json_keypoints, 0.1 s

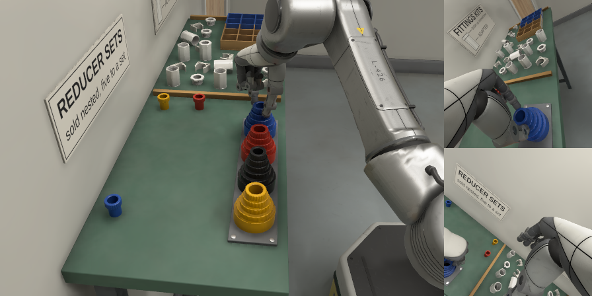R 558 -45 314, 0 0 -100, 100 0 0, 104, tips 9 -10 133, 25 112 135, 7 113 135, -11 113 131. L 572 84 70, 0 1 -100, -44 90 1, 18, tips 15 -27 133, 16 -74 135, 7 -49 67, -11 -47 60. Camera 631 741 469, 2 -79 -61, -100 -2 0
{"right": {"points": [558.0, -44.9, 434.3, 495.9, -45.0, 314.4, 619.6, -45.0, 314.1], "thumb": [8.8, -10.0, 133.1], "index": [24.9, 112.2, 134.9], "middle": [6.5, 112.7, 135.3], "ring": [-11.4, 113.1, 131.4]}, "left": {"points": [572.4, 83.3, 190.5, 564.0, 101.2, 70.6, 580.5, 67.2, 70.3], "thumb": [14.8, -27.5, 133.3], "index": [16.1, -74.3, 135.2], "middle": [7.0, -48.7, 67.5], "ring": [-11.1, -46.9, 60.5]}}

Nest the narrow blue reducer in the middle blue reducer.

{"right": {"points": [557.8, -45.0, 434.4, 495.8, -45.1, 314.5, 619.5, -45.1, 314.3]}, "left": {"points": [572.4, 82.8, 192.5, 563.0, 102.9, 72.7, 581.5, 64.6, 72.4], "thumb": [13.9, -24.1, 133.6], "index": [16.1, -76.2, 134.9], "middle": [7.0, -49.2, 67.9], "ring": [-11.1, -47.0, 60.5]}}
